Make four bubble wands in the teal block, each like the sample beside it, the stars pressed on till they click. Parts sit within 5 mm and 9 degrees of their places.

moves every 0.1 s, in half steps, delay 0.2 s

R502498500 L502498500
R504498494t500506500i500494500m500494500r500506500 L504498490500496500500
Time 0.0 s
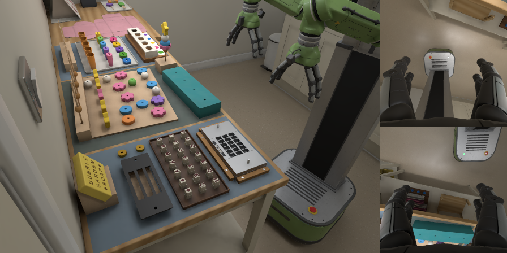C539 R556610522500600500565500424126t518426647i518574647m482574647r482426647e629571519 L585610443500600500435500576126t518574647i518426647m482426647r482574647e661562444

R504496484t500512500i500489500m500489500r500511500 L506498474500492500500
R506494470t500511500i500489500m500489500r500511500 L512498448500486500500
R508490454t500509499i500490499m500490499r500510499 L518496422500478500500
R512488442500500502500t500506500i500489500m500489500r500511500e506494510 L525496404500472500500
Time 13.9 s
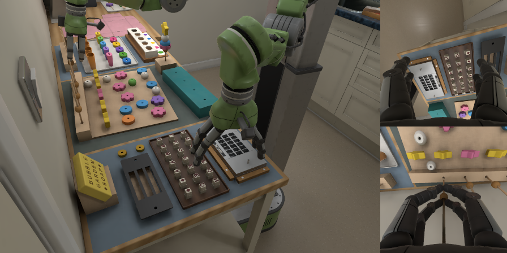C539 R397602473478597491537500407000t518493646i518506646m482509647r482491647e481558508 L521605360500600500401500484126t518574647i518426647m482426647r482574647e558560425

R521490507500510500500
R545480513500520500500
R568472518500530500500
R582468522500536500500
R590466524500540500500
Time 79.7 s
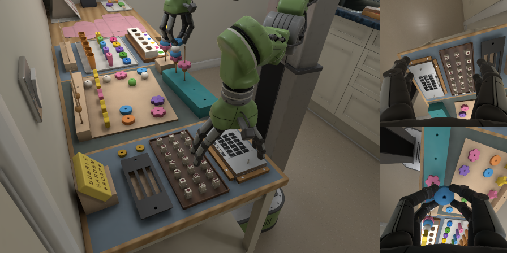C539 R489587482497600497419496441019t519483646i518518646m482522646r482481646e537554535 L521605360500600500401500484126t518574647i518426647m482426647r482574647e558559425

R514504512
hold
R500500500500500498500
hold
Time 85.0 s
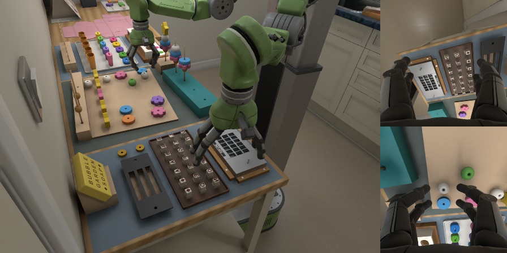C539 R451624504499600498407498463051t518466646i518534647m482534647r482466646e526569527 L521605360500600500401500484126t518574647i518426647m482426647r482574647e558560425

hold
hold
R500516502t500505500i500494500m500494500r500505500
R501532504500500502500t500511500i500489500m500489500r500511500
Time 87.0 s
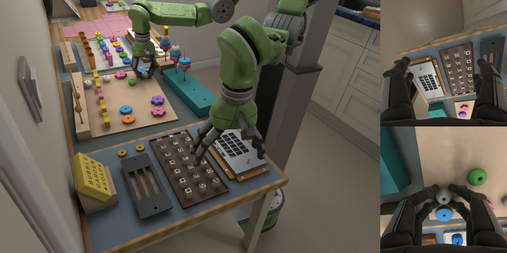C539 R452635504498600498407497463015t518485647i518516647m482515647r482485647e527572528 L521605360500600500401500484126t518574647i518426647m482426647r482574647e558560425

Rt500503498i500494497m500494497r500506497
Rt500507497i500488495m500489495r500512495
Rt500510495i500484493m500485493r500516493
R502496502i500486494m500487495r500514494
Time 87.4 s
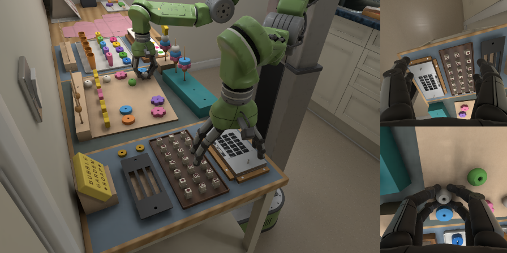C539 R452635504498600498407497463009t519488647i518513647m482513646r482487646e527572528 L521605360500600500401500484126t518574647i518426647m482426647r482574647e558560425

R502476502t499510496m500487495
R504454501t499509496
R509434495500498500500
R520422489
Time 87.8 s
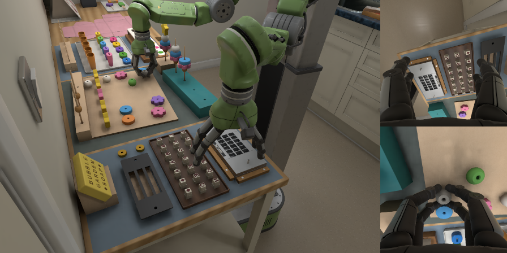C539 R451632504497600498407497463005t519490646i518511646m482511645r482489646e527572528 L521605360500600500401500484126t518574647i518426647m482426647r482574647e558560425

R536416477500496500500
R552418465498494500500
R561420459498494500500
R563418457500494500500
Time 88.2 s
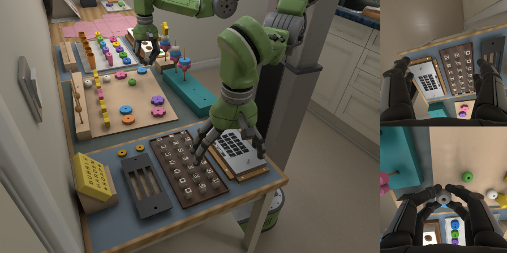C539 R457616501497600498408496461005t519490646i518511646m482511645r482489646e529568528 L521605360500600500401500484126t518574647i518426647m482426647r482574647e558560425

R565418457500492498500
R567420457500492498500
R574430463498492498500
R581442470498494498500
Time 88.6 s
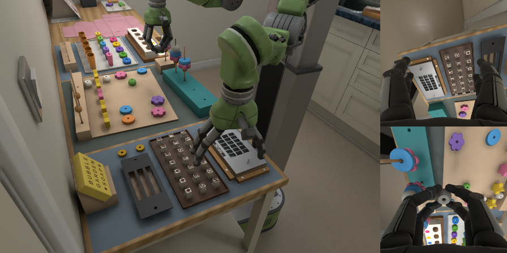C539 R470598491496600497410496456005t519490646i518511646m482511645r482489646e534562531 L521605360500600500401500484126t518574647i518426647m482426647r482574647e558560425

R586462482498494500500e531470539
R582482492500494500500
R563496501500496498500
R540500504500498498500
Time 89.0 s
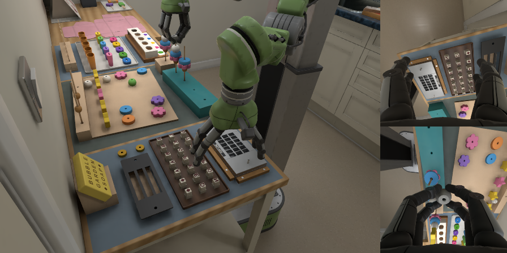C539 R487587486496600496412494452005t519490646i518511646m482511645r482489646e539555537 L521605360500600500401500484126t518574647i518426647m482426647r482574647e558560425

R520502503
hold
R500500500
hold
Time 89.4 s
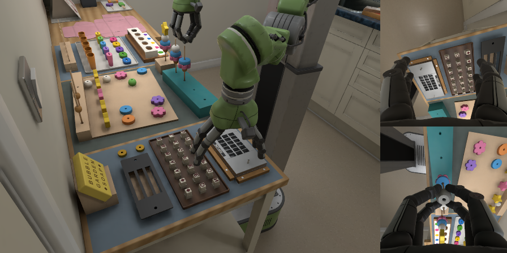C539 R494588486496600497413495451005t519490646i518511646m482511645r482489646e542554543 L521605360500600500401500484126t518574647i518426647m482426647r482574647e558560425

R502500500500500498500
R502506500501500496500
R500512500503500494500
R500514500
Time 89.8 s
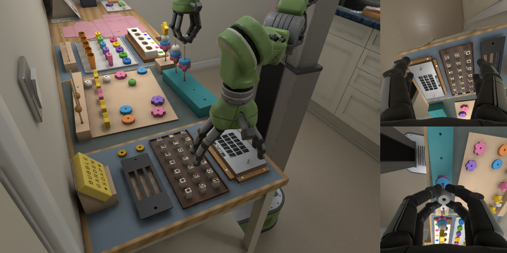C539 R494588486497600497413496451005t519490646i518511646m482511645r482489646e542554542 L521605360500600500401500484126t518574647i518426647m482426647r482574647e558560425

R500516500
R500524500
R500532500
R502544502
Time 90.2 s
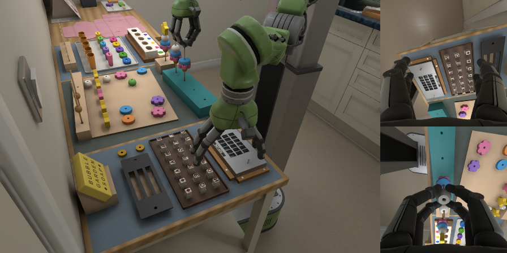C539 R494591485500600498413499451005t519490646i518511646m482511645r482489646e541555541 L521605360500600500401500484126t518574647i518426647m482426647r482574647e558560425

R502550502
R502544502
R502530500
R502514500
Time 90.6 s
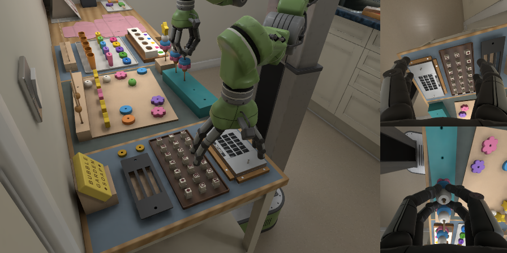C539 R494601485500600498413499451005t519490646i518511646m482511645r482489646e542561542 L521605360500600500401500484126t518574647i518426647m482426647r482574647e558560425

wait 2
Rt499507497i501490496m501491496r501510496
R502498502t500502499i500496499m500497499r500503499
R502496502t500499500i500501500m500501500r500499500
Rt500499500i500501500m500501500r500499500
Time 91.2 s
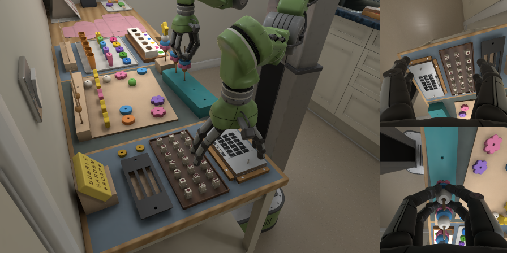C539 R494604485500600498413499451005t519490646i518511646m482511646r482489646e542564542 L521605360500600500401500484126t518574647i518426647m482426647r482574647e558560425

R500496502t500498500i500501500m500501500r500499500
R500494502t500498500i500502500m500502500r500498500
R502476502t500494500i500506500m500506500r500494500
R502456500498500502500t499486500i500513500m500514500r500486500
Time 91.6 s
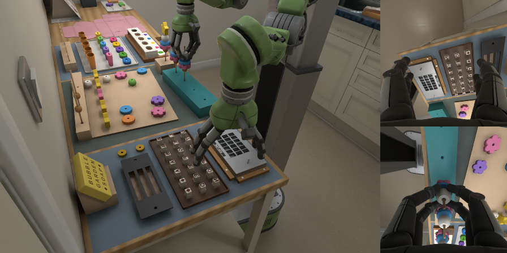C539 R494603485500600498413499451010t519487646i518513646m482513646r482487646e542564542 L521605360500600500401500484126t518574647i518426647m482426647r482574647e558560425

R502438500495500503500t499486500i500517499m500517500r500486500
R500430502495500505500t499492500i500510500m500510500r500491500
R494444499495496505500i500503500m500503500
R485466492497490504500m500499501
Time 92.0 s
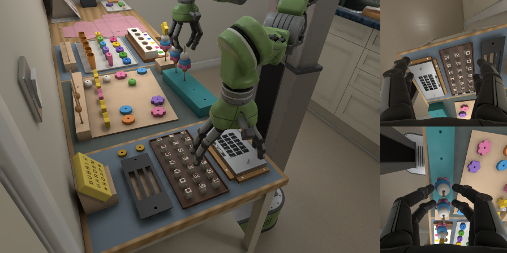C539 R494593485498600496413496451038t518473646i518527646m482527646r482474646e542560542 L521605360500600500401500484126t518574647i518426647m482426647r482574647e558560425

R468490481501482504500
R454508471503474505500e471496465
R443518463503468507500e464502458
R437522460503464507500
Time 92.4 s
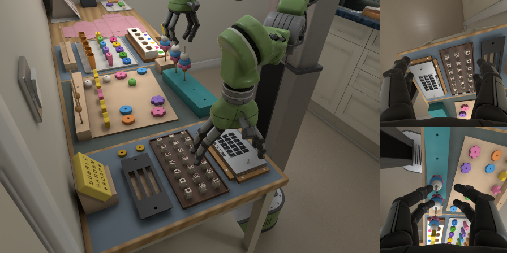C539 R489587482495600495418493443039t518472646i518528646m482528647r482472646e540555539 L521605360500600500401500484126t518574647i518426647m482426647r482574647e558560425

R435524460503462509500
R435524460503462509500
R437524460503462509500
R435522460503464509500
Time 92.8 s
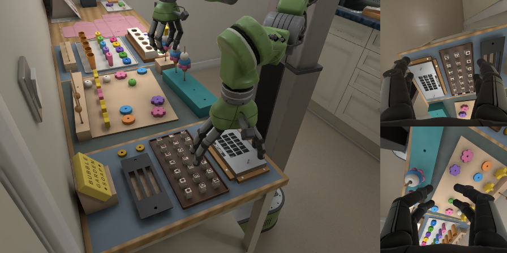C539 R475592474492600496437492423039t518472646i518528646m482527647r482472646e532556530 L521605360500600500401500484126t518574647i518426647m482426647r482574647e558559425

R435524460503464509500
R435524460503462509500
R437524460503462509500
R437522462503462509500
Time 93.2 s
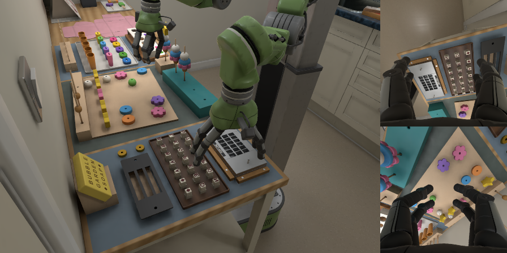C539 R461597465488599497460492409039t518472646i518528646m482527647r482472646e522558520 L521605360500600500401500484126t518574647i518426647m482426647r482574647e558559425

R435522462503462509500
R435524460503464509500
R435524460503464509500e461492466
R437524460501462508500
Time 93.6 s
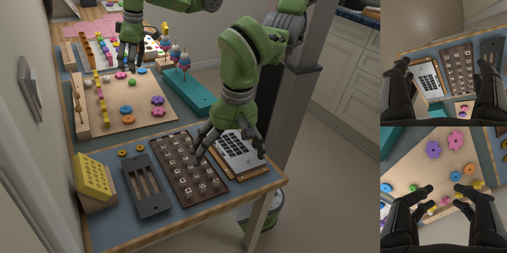C539 R447602456485599496487494401039t518472646i518528646m482527647r482472646e513559511 L521605360500600500401500484126t518574647i518426647m482426647r482574647e558559425

R437524462501462508500
R435522462502462510500
R437522462502464510500
R443520465501466508500
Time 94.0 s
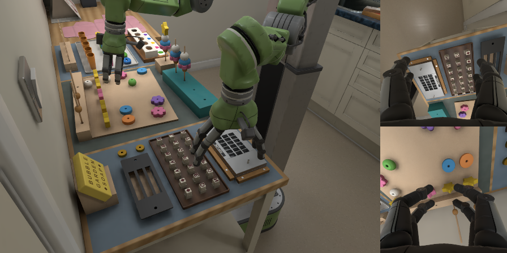C539 R433607447481598494514496401039t518472646i518528646m482527647r482472646e503557504 L521605360500600500401500484126t518574647i518426647m482426647r482574647e558559425

R457514475501474506500
R474508484501484504500
R489504494
R498500500498498502500
